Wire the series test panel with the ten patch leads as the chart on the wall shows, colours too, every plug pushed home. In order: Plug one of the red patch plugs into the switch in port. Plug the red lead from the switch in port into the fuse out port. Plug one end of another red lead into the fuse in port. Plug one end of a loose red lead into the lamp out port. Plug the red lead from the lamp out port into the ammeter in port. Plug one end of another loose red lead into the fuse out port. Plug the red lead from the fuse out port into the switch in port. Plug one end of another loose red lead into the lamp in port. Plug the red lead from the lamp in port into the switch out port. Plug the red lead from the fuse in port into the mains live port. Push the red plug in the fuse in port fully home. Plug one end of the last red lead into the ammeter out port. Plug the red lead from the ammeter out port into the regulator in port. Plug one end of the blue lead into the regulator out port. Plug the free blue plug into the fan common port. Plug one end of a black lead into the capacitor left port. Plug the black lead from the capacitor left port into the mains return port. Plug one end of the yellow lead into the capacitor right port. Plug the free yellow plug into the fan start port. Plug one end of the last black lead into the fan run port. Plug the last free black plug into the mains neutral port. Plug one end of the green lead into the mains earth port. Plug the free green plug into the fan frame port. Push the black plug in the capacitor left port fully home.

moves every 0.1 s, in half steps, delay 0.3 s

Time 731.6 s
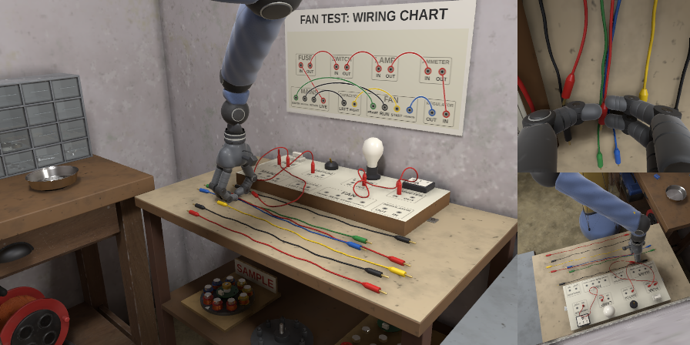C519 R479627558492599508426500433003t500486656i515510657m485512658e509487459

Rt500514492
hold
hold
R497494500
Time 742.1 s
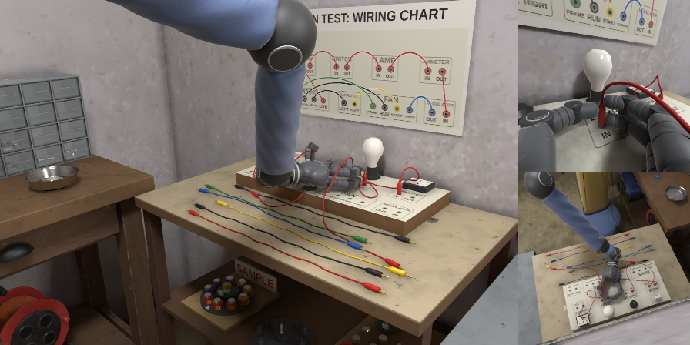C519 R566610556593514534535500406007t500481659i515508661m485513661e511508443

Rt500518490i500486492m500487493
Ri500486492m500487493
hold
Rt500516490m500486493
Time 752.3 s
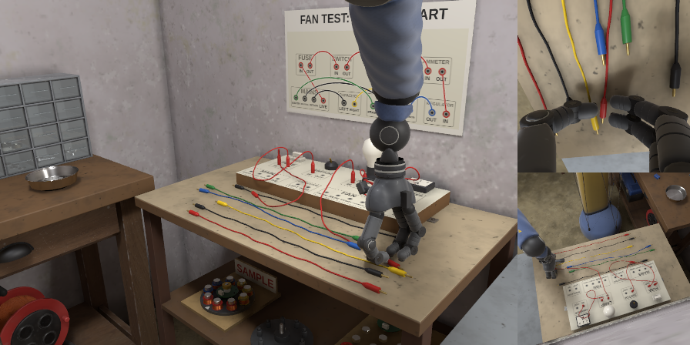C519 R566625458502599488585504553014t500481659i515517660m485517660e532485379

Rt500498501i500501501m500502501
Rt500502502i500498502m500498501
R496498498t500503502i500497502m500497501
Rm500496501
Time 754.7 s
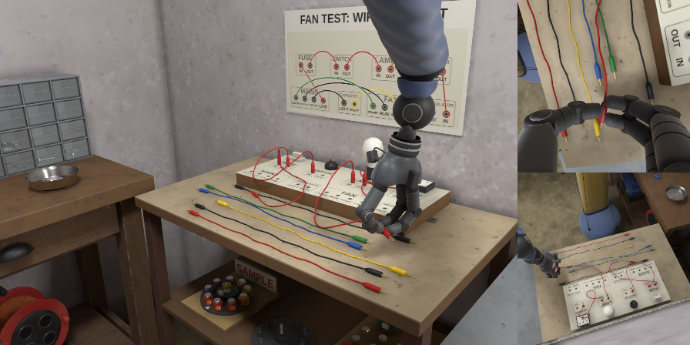C519 R562610471474596512587517547003t500486658i515511659m485512660e532483375

R454480591540522526500
R451482594540524519500t500508495i500494497m500492496e482556466
R449484595540526513500e477560457
R450484596539530506500t500510494i500493496m500491495e474568457
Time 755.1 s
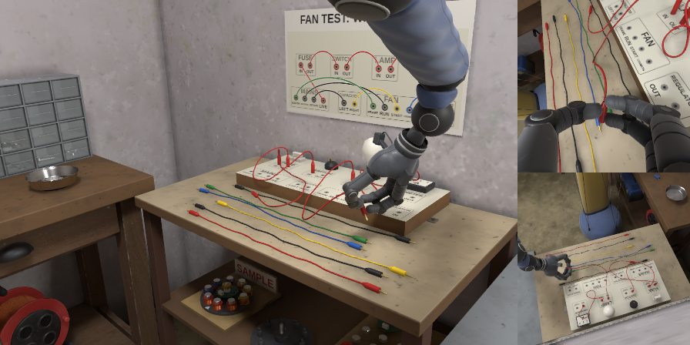C519 R554605491455579542587528541003t500486659i515511660m485512660e530492372

R453486597536534499500e471570459
R455486598535536494500e469568466
R457486598534538490500t500511494i500492496m500490495
R463486599532540486500
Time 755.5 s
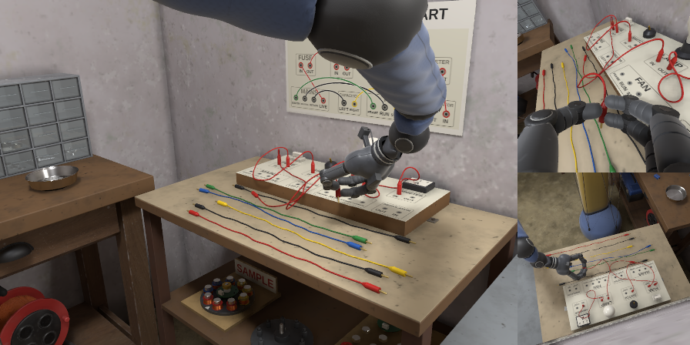C519 R543602513461561569592525531002t500486659i515510660m485512660e525504363

R471486600530544483500t500512493i500491495m500489494
R480488600529546481500
R491490599529546481500t500513492i500490495m500488494e453596550
R501492598530546480500e444602570
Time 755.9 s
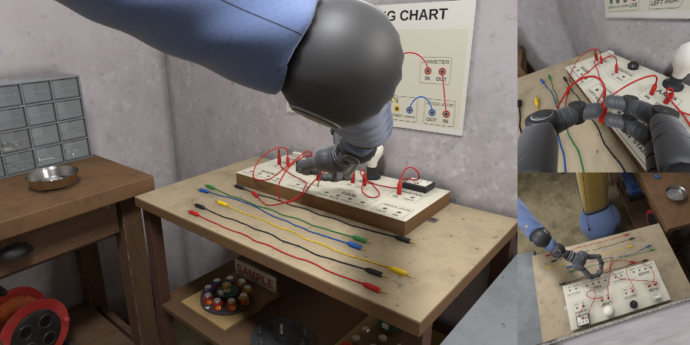C519 R536599536487546588599512509002t500487659i515510660m485512661e518520362

R514498595529546481500t500514491i500489494m500487493e436604588
R526506590527542485500e435592607
R528514573522534489500t500515490i500488493m500486492e443572603
R528520555518526493500e447558589
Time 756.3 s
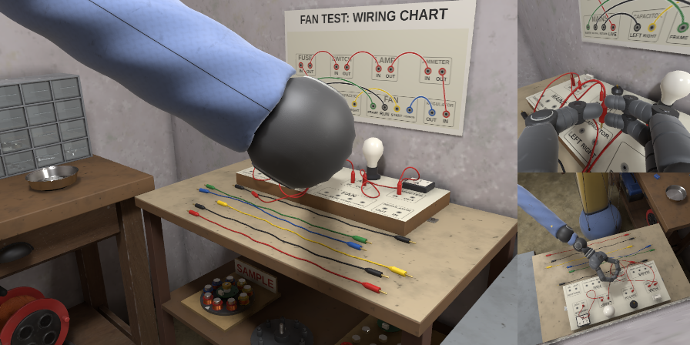C519 R537597558521526594598500478002t500487659i515510660m485512661e508540376

R521524532513516497500
R511522517507510499500t500516489i500487492m500485491
R504518505
R498510501t500517489m500484491
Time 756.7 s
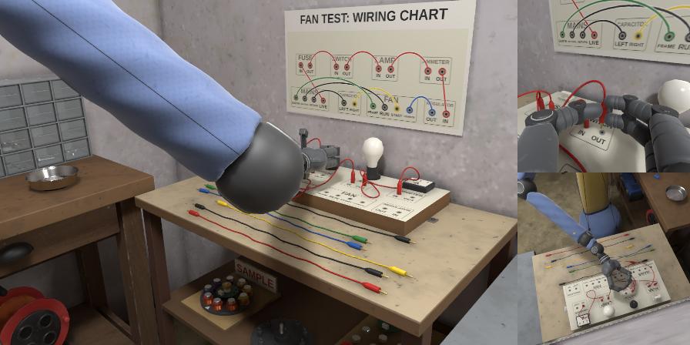C519 R544600572541512590591498459002t500487659i515510660m485512661e499550391

hold
R497498503t500515490i500489493m500486492
Rt500513492i500490495m500488494
hold
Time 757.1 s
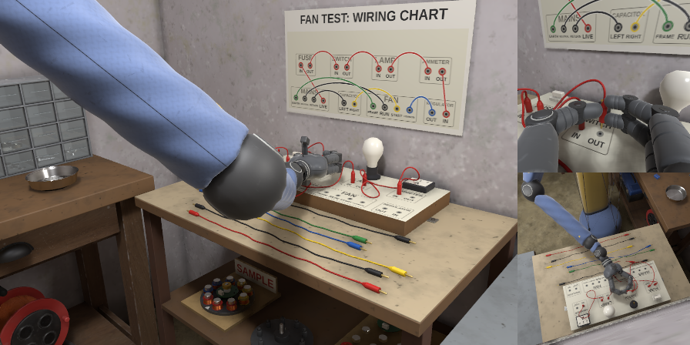C519 R546604574545509589589500455002t500487659i515510660m485512661e495554397

hold
hold
R493502498499500496500
R490508498498500491500
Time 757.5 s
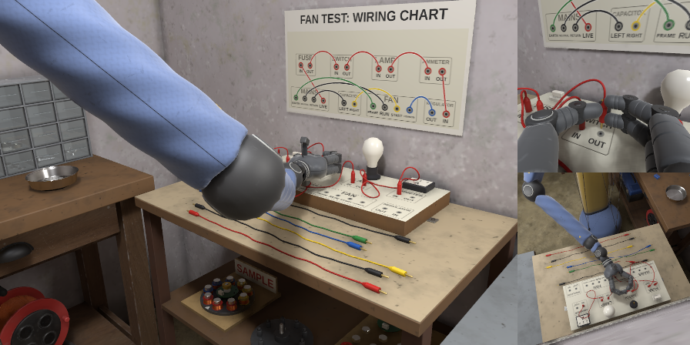C519 R546604575545509589589500455002t500487659i515510660m485512661e495554397

R494510500
R498508501
R500506503
R501502504
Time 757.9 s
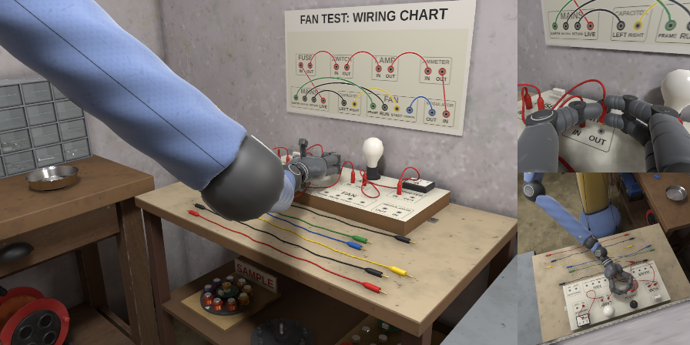C519 R545606574545509589589496455002t500487659i515510660m485512661e494555398

R501500504
R500500503
R498502501
R497502500
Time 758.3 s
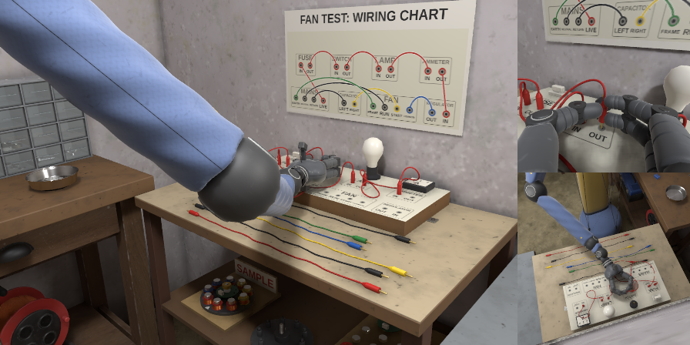C519 R546608575545509589589496455002t500487659i515510660m485512661e493555399

R496502498
R497502500t500515491i500489493m500487493
R497500500
R497500500t500516489i500487492m500485491
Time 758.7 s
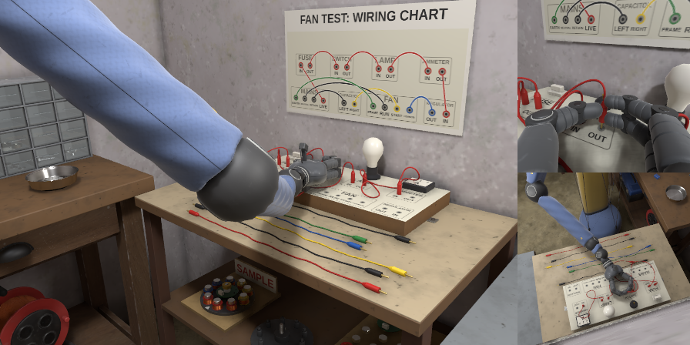C519 R546609575545509589589496455002t500487659i515510661m485512661e493556400

Rt500518488i500486491m500484491
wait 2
R497504500498500501500
R496508498
R497512497497500500500e501498507
R496512498e501498510
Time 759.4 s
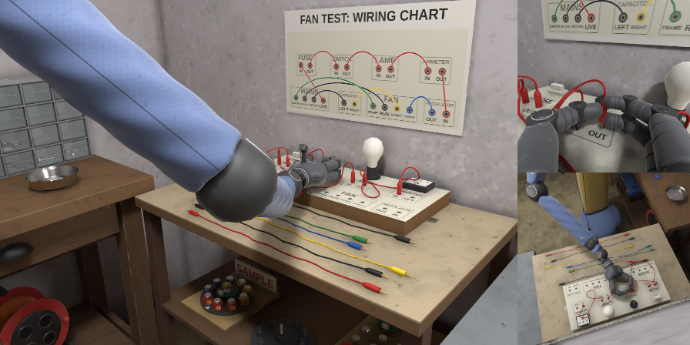C519 R546609576545509589589496455001t500487659i515510661m485512661e492556400

R497514497
R497518497
R497520497
R497520497
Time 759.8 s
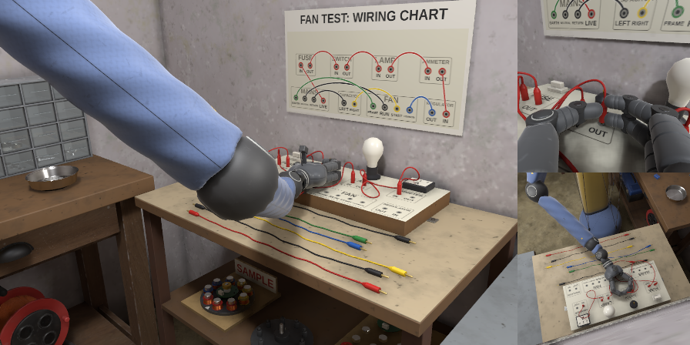C519 R546611576545510589589496455001t500487659i515510661m485512661e493555400

hold
hold
R497508497
R497502497
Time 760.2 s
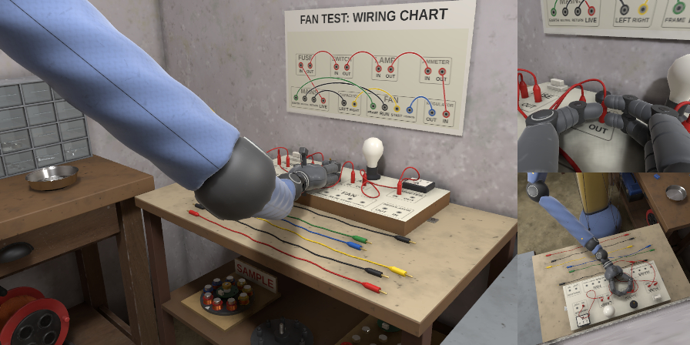C519 R546612576545510589589496455001t500487659i515510660m485512661e492556401

R497500497
hold
hold
Rt500516489i500488492m500486491
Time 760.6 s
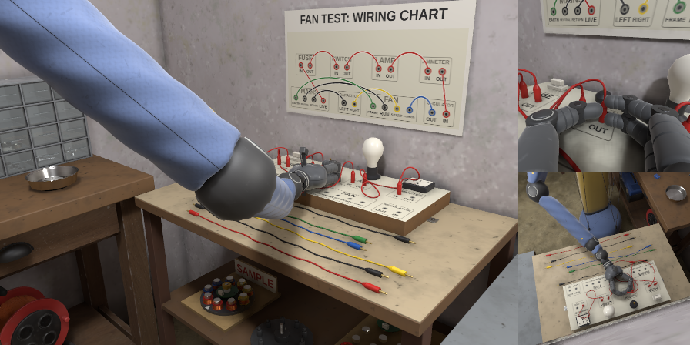C519 R546612576545511589589496455001t500487659i515510660m485512661e492556401

Rt500507494i500496496m500494495
Rt500497499i500505499m500503498
Rt500494499i500508500m500506499
Rt500493500i500509500m500507499
Ri500506501m500507501
Rt500498500i500502500
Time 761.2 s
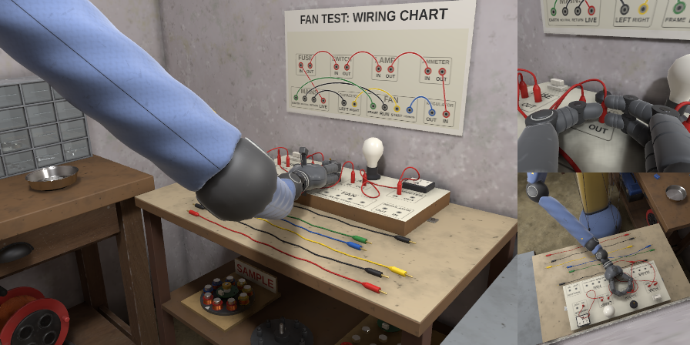C519 R546612575545510589589496455004t500486658i515512659m485513660e492556400

hold
hold
hold
R492496491
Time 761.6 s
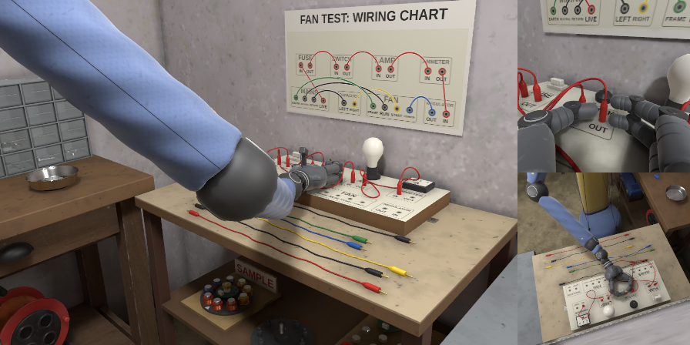C519 R546612575545511589589496455016t500480658i515518660m485519660e492556400

R488494479
R480486464
R476474455500500500500t500496500i500504500m500504500e516490450
R473452452490500506500t500494500i500506500m500505500e537466435
R473434455478498511500t500496500i500504500m500502499e555444428
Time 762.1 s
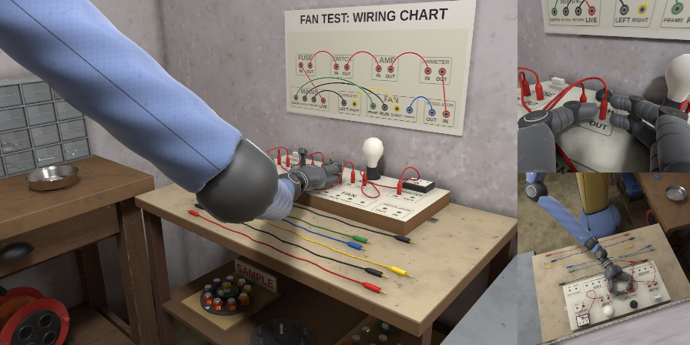C519 R544612572545511589589496455017t500480658i515518660m485520660e493556395

R470434465473486499500t500496500i500505500m500503499e559432440
R468450477474472485500i500503500m500502500e556428455
R463474487473460473500e556424471
R460492492469450469500e555420488
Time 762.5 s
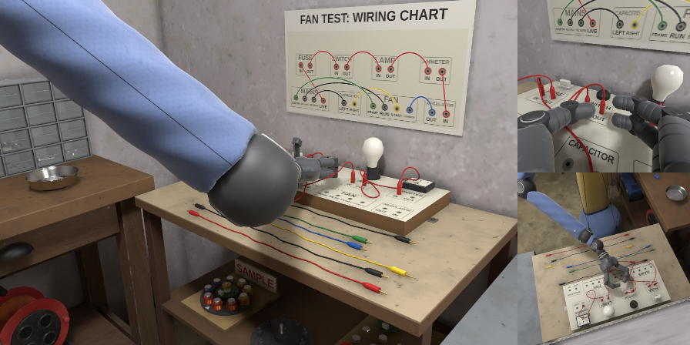C519 R538601562543522587590494457025t500475658i515523660m485524660e503545380

R459502495466446469500e550422500
R459504495466444466500e547424513
R456506495466444466500e542428525
R458504493466444466500e537430534
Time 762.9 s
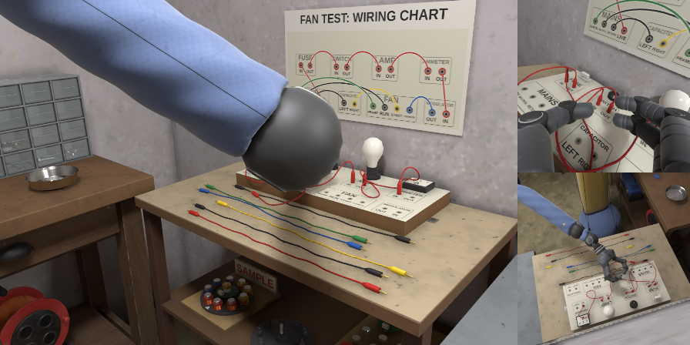C519 R530598559522535591594469489030t500473658i515526660m485526660e514529377

R458504493467444467500e533434548
R459504495467444467500e529436559
R461502497467444467500e525436570
R462502498467444467500e521436584
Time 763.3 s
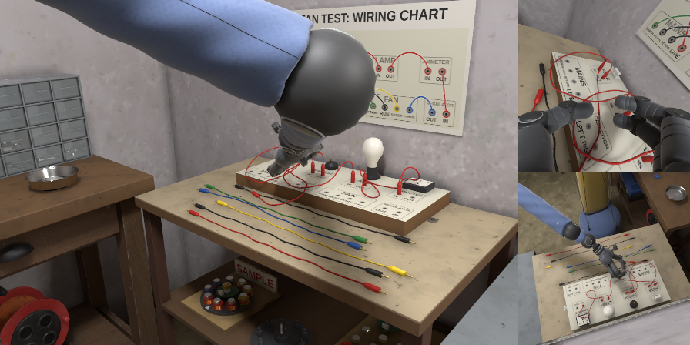C519 R520601558498554584577448535030t500473658i515526660m485526660e522515383

R465502498467444467500
R464500501467444467500
R469500503465444467500
R470498507465444467500
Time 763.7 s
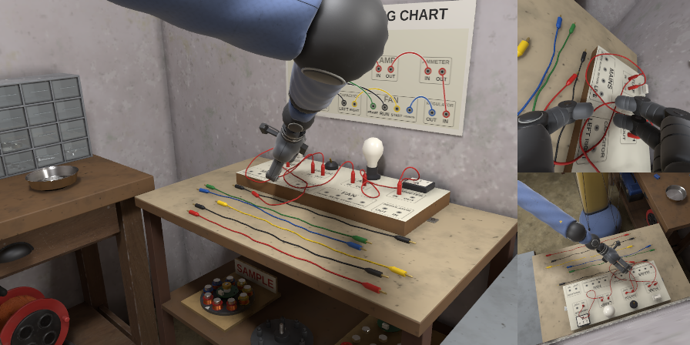C519 R512603556483573566540444573030t500473658i515526660m485526660e527502398

R474500509465444467500e479438640
R475504511463444468500e467434650
R478506514463446468500
R482510515465448467500
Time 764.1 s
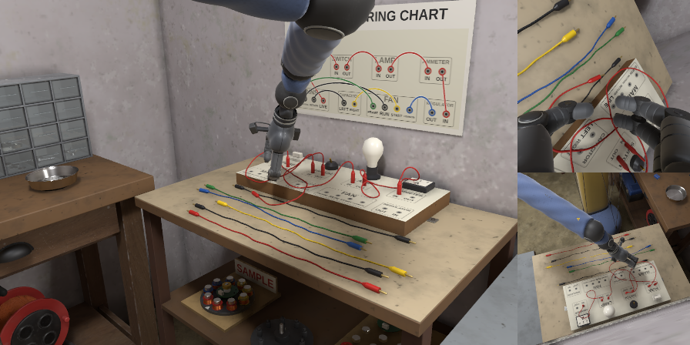C519 R505605556481590539492459591030t500473658i515526660m485526660e525490423

R487514516468456472500
R492518515476466478500
R495520509483478486500
R497520505489486491500
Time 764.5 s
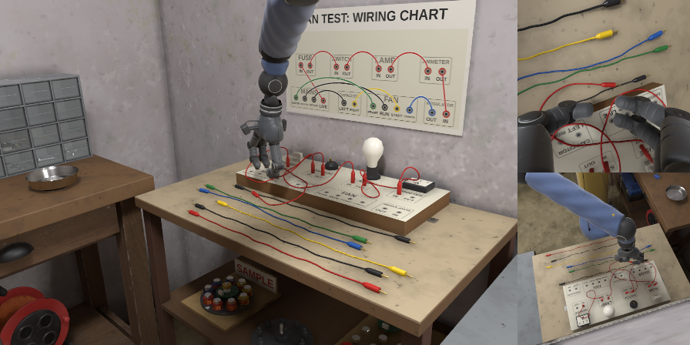C519 R502608558493599510450488585030t500473658i515526660m485526660e515480452

R498516504495492494500
R498508501
R496502501
R494500500499500498500
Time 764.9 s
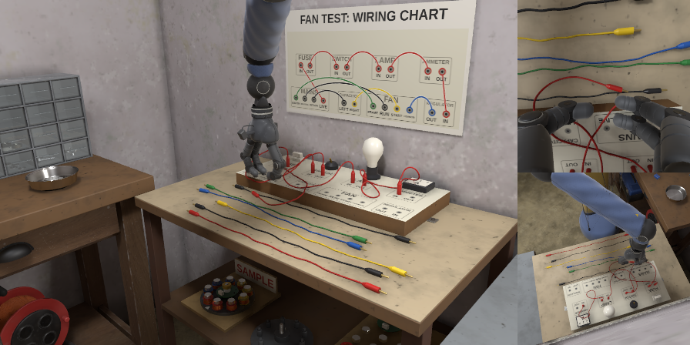C519 R502613560501600499436501577030t500473658i515526660m485526660e508481463

hold
hold
R499496498
hold
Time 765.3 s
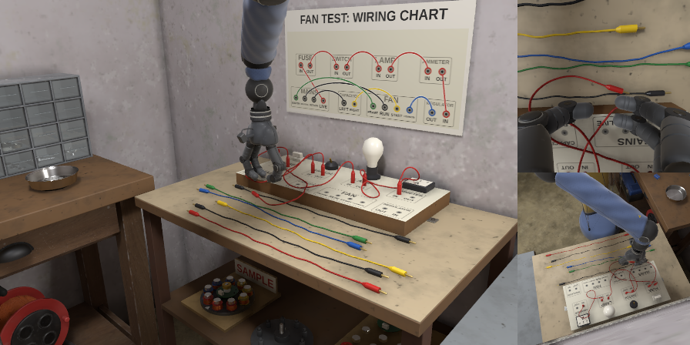C519 R501615560502600498436503577030t500473658i515526660m485526660e507481464

hold
hold
R487508490506512500500
R478518480513526500500
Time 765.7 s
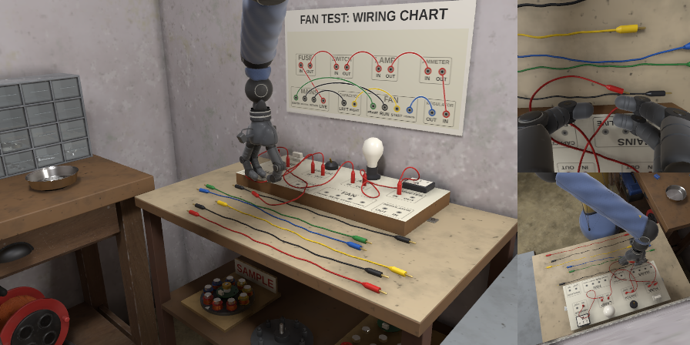C519 R502615560502600498436503577030t500473658i515526660m485526660e507481464

R474522475514532498500e526528447
R476522478513530500500e518528459
R484526487508518501500e506528476
R492530496
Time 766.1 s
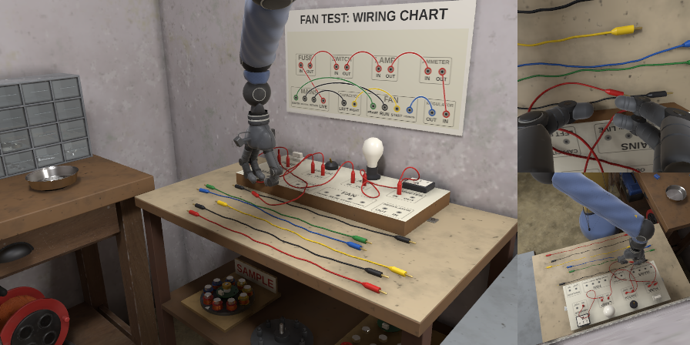C519 R499618557502600503446498584030t500473658i515526660m485526660e512485456

R496526501
R497518500
R497510500
R497506497
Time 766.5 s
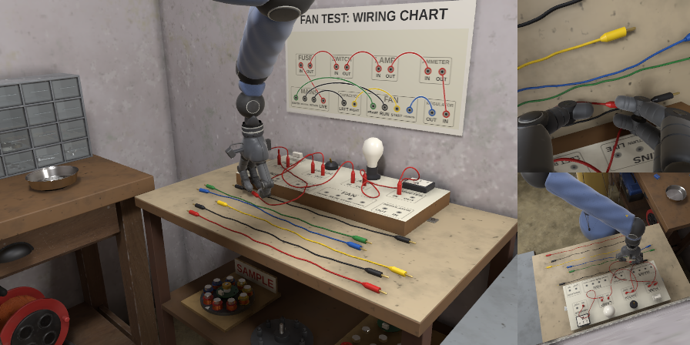C519 R496624555503600508456494590030t500473658i515526660m485526660e512490453

R493502495
R488500492t500499501
R480500483
R472500476
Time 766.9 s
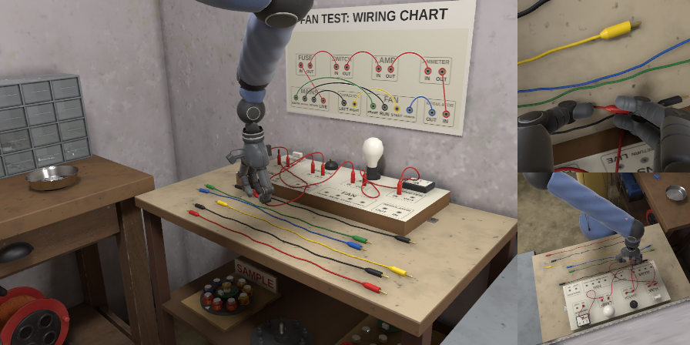C519 R496627555503600508456494590030t500474658i515526660m485526660e512491453

R471500472t500498502
R473500473
R482496484
R491488495t500498502e501494502
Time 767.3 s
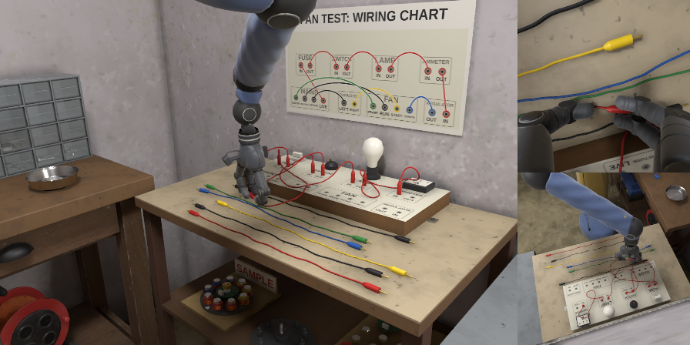C519 R493627552503600508456494590029t500474657i515526660m485526660e513491451

R496472498t500498502e504486502
R497458500500498500500t500500501e507478496
R496462501502482499500t500503498i500498499m500498499
R493470504502462499500t500501499i500499500m500499500
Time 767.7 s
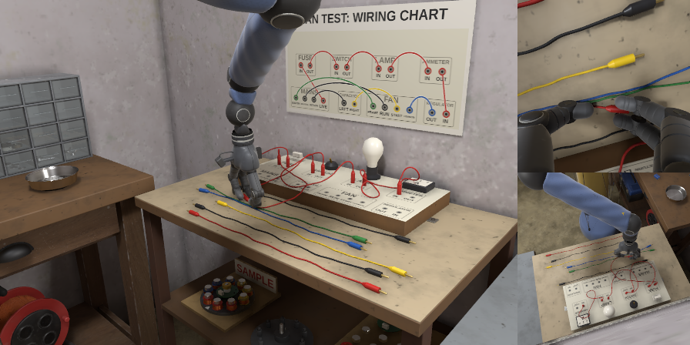C519 R490626549503600508456494590030t500473659i515526660m485526660e514491449

R493480504500450497500t500503498i500498499m500498499
R491486505500442494500t500500501i500500501m500500501
R491490508499440493500t500500501e495472519
R492490506499440493500t500499500e495470519
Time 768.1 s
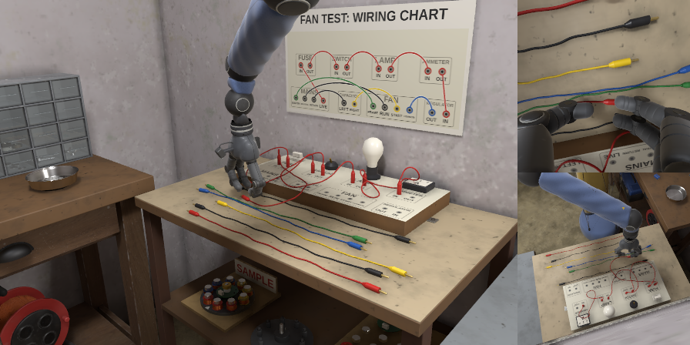C519 R489619549502600509443494582028t500474658i515525660m485525660e516485447

R494490505499442493500e496476517
R495492504499440493500e494476518
R495492504499440496500
R497490503497442497500
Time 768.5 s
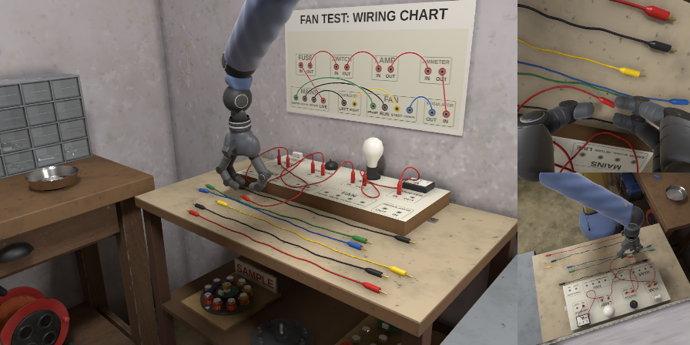C519 R488616551502599511410498543029t500474659i515525660m485525661e516477451

R498492504499442496500
R500492506499442498500
R500494503500450500500
R500494503501460502500e496486511
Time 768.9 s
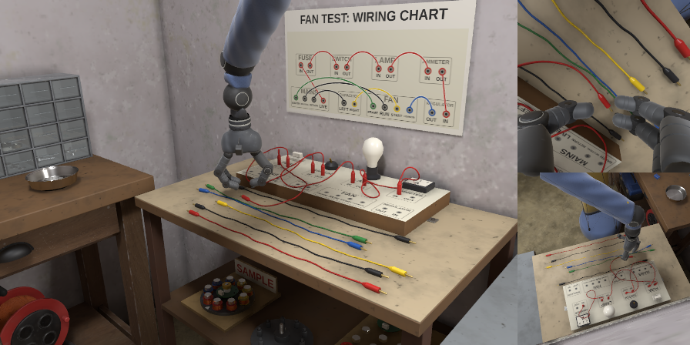C519 R488616551501599510400501504029t500474658i515525660m485525661e515473454

R500498500500472503500
R498500501501484502500
R497500500500490500500
R497500500500494500500
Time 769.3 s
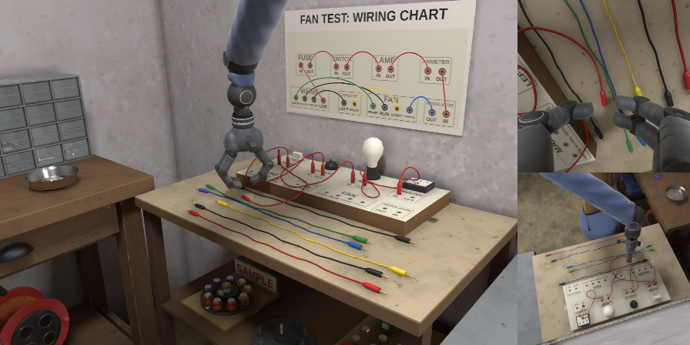C519 R488615553497599510407501463029t500474658i515525660m485525661e514468456

hold
hold
R497498500
hold
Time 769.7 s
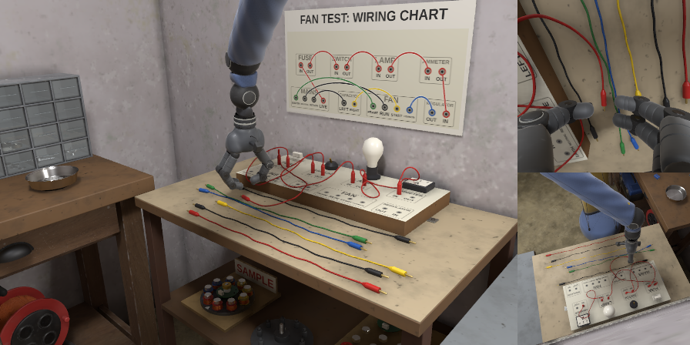C519 R488615553495599510410500457029t500474658i515525660m485525661e514468456

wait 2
R496506498502492499500t500505500i500494499m500494499
R497516497502486496500
R499522498503486495500i500495500
R497522500503486495500t500503500i500495500m500495500
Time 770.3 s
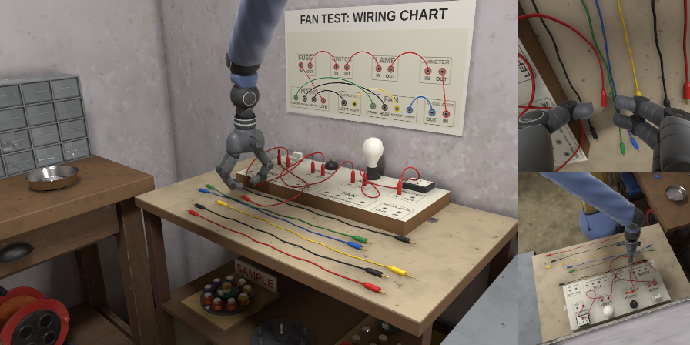C519 R488616553495599510411501454027t500474658i515524660m485524660e514468456

R497522497t500502500
R499522498t500503500
R499520498t500500499
R497516500t500504498i500495498m500496498
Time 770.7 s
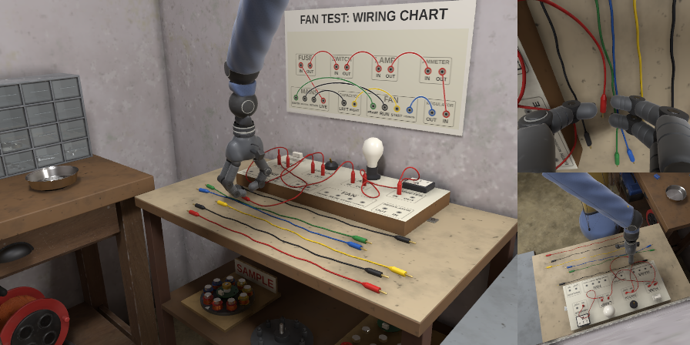C519 R488622552497599512416504446016t500479658i515518660m485517660e513471457

R497512500t500501500i500499500m500499500
R497508500t500504499i500497499m500497499
Rt500500501i500502501m500502501
R500504500t500503501i500498502m500497501
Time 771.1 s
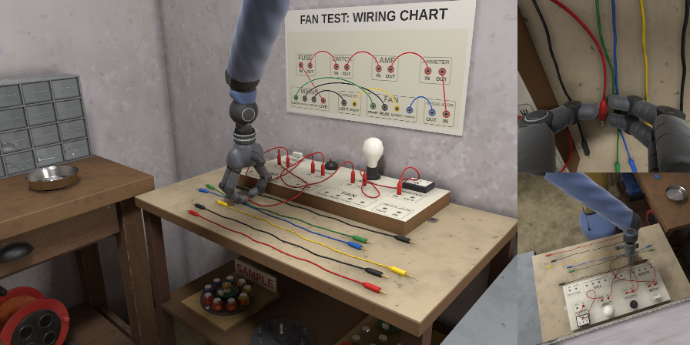C519 R488626552497599512416504446010t500482657i515514659m485515659e512474458

Rt500504501i500497502m500496501
Ri500502502
Rt500504501m500495500
Rt500503498i500498500m500497498
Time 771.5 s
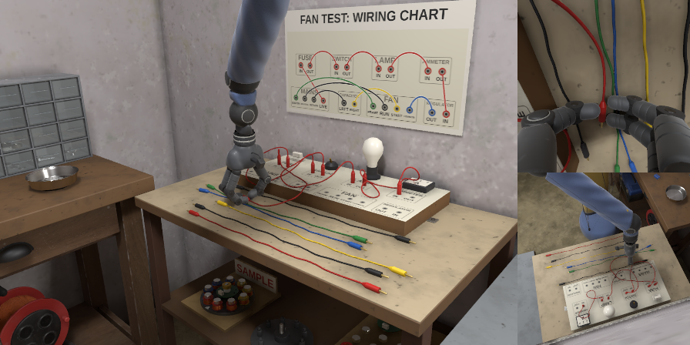C519 R488627552497599511416504447007t500484658i515514659m485513660e512474458

R497504500m500496497
Rt500504497i500496500m500496497
Ri500496500m500495497
Rt500505497
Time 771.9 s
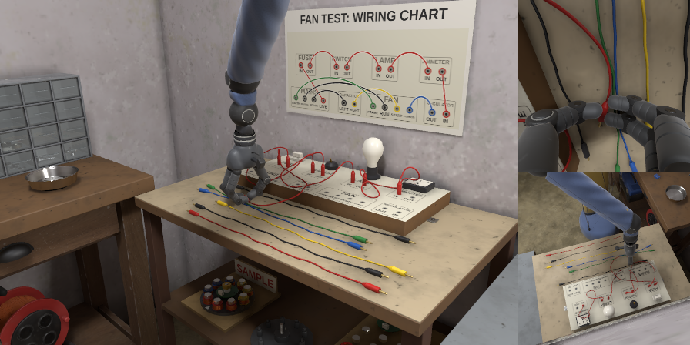C519 R488627552497599511416504447004t500486659i515514658m485512661e512474458

Ri500496500m500494497
hold
Rt500506497i500495500
R500496500
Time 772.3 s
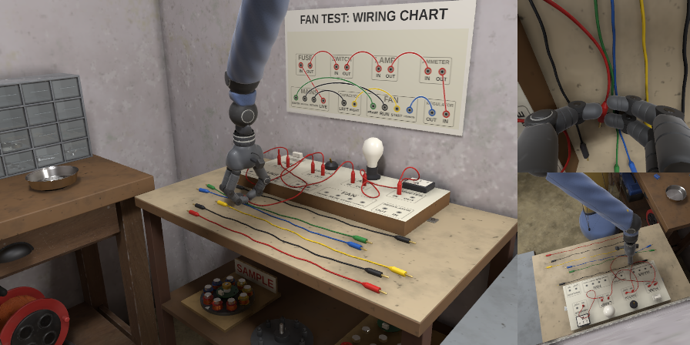C519 R488627552497599511416504447004t500486658i515514658m485512660e512474458

R500488500t500507496i500495499m500493496
R500478500e501486502
R497470500t500508495i500494497m500492496
R494468500
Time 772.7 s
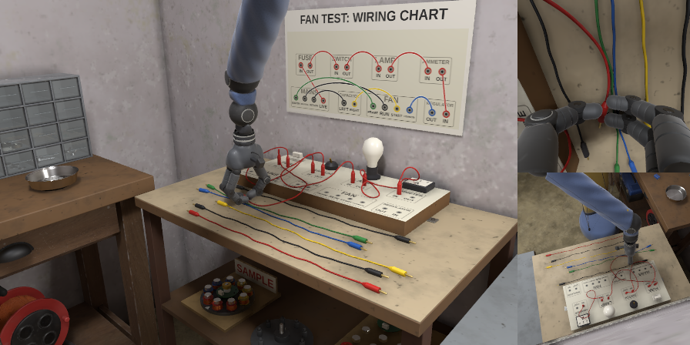C519 R488626552497599511416504447003t500486659i515513659m485512660e512474458

R496474498t500509495i500493497m500491496
R499484498
R497494500t500510494m500490495
Rt500511493i500492496m500489494
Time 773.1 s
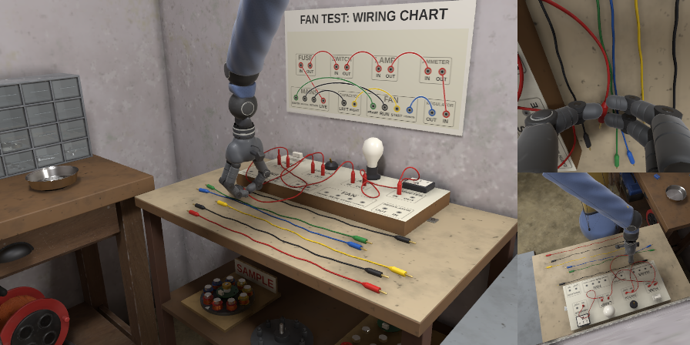C519 R488620552498599512416504446003t500486658i515513659m485512661e513469457

hold
hold
Rt500513492i500491495m500488493
hold
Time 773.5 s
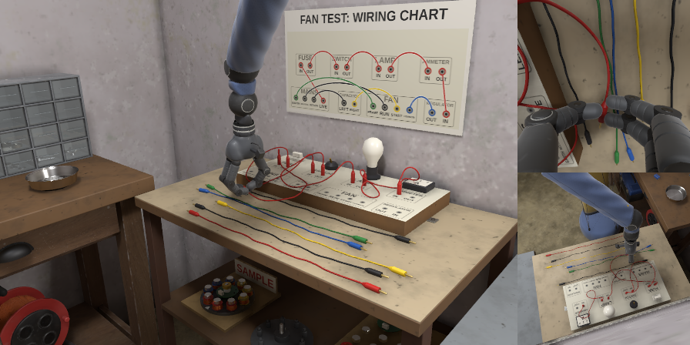C519 R488620553497599512416504446003t500486659i515512659m485512661e513469457

hold
Rt500514491i500490495m500487493
hold
Rt500515490i500489494m500486492
hold
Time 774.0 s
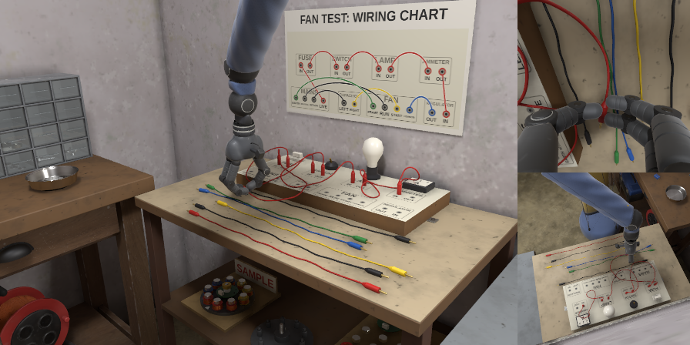C519 R488620552497599512416504446003t500486659i515512659m485512661e513469457

hold
Rt500516489i500488493m500485491
hold
hold
R499480498501504504500t500517489i500487493m500484491
